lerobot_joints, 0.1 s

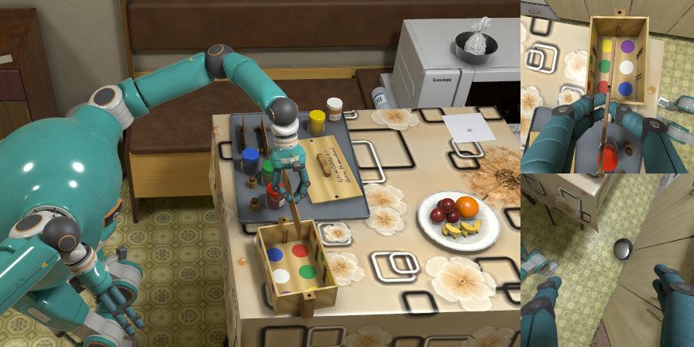R joints -40 82 118 140 117 -97 90, 286 -377 983, 39 -1 -92, 62 -73 28, 126, tips 0 -75 146, 12 74 147, -12 74 147. L joints 136 58 -84 83 -71 74 -105, 618 56 932, 19 -31 -93, -93 -35 -7, 0, tips 0 8 144, 12 -7 146, -12 -8 146. Torso joints 306. Base. Camera 649 -1217 2241, -7 72 -70, 99 12 3
{"right_j1.pos": -40.1, "right_j2.pos": 81.6, "right_j3.pos": 117.9, "right_j4.pos": 139.8, "right_j5.pos": 116.9, "right_j6.pos": -97.5, "right_j7.pos": 89.6, "right_grip.pos": 100, "right_thumb_x.pos": 0.0, "right_thumb_y.pos": -74.9, "right_thumb_z.pos": 145.6, "right_index_x.pos": 11.5, "right_index_y.pos": 73.6, "right_index_z.pos": 146.7, "right_middle_x.pos": -11.5, "right_middle_y.pos": 73.6, "right_middle_z.pos": 146.7, "left_j1.pos": 136.0, "left_j2.pos": 57.9, "left_j3.pos": -84.0, "left_j4.pos": 83.3, "left_j5.pos": -70.6, "left_j6.pos": 73.5, "left_j7.pos": -104.8, "left_grip.pos": 0, "left_thumb_x.pos": 0.0, "left_thumb_y.pos": 7.5, "left_thumb_z.pos": 143.7, "left_index_x.pos": 11.5, "left_index_y.pos": -6.9, "left_index_z.pos": 146.1, "left_middle_x.pos": -11.5, "left_middle_y.pos": -7.6, "left_middle_z.pos": 146.2, "t1.pos": 306.1, "forward.pos": 0.0, "left.pos": 0.0, "turn_left.pos": 0.0}

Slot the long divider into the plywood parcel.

{"right_j1.pos": -40.1, "right_j2.pos": 81.6, "right_j3.pos": 117.9, "right_j4.pos": 139.8, "right_j5.pos": 116.9, "right_j6.pos": -97.5, "right_j7.pos": 89.5, "right_grip.pos": 100, "right_thumb_x.pos": 0.0, "right_thumb_y.pos": -74.9, "right_thumb_z.pos": 145.6, "right_index_x.pos": 11.5, "right_index_y.pos": 73.6, "right_index_z.pos": 146.8, "right_middle_x.pos": -11.5, "right_middle_y.pos": 73.6, "right_middle_z.pos": 146.8, "left_j1.pos": 136.8, "left_j2.pos": 49.3, "left_j3.pos": -83.7, "left_j4.pos": 76.5, "left_j5.pos": -72.2, "left_j6.pos": 73.2, "left_j7.pos": -101.8, "left_grip.pos": 0, "left_thumb_x.pos": 0.0, "left_thumb_y.pos": -12.5, "left_thumb_z.pos": 132.7, "left_index_x.pos": 11.5, "left_index_y.pos": 13.1, "left_index_z.pos": 135.1, "left_middle_x.pos": -11.5, "left_middle_y.pos": 13.4, "left_middle_z.pos": 135.2, "t1.pos": 306.1, "forward.pos": 0.0, "left.pos": 0.1, "turn_left.pos": 0.0}
